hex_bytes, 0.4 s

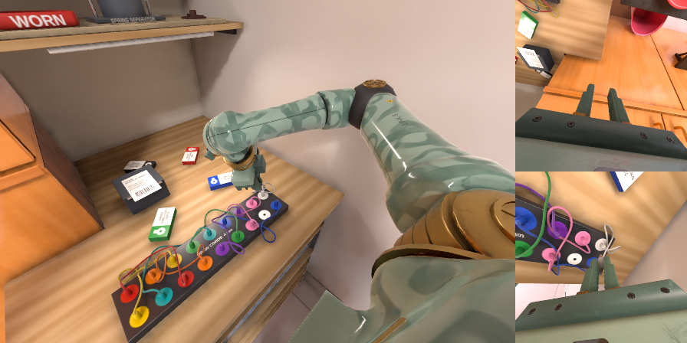R 0 388 390, 29 92 27, 7 -30 95, 11. L -455 171 21, -33 87 37, -74 0 -67, 26. Base. Head -42 41. Camera 493, 0 66 75, 100 0 0

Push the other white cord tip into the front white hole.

77D60185A8FC6143C2FF2800800800800800800C43800800800800800
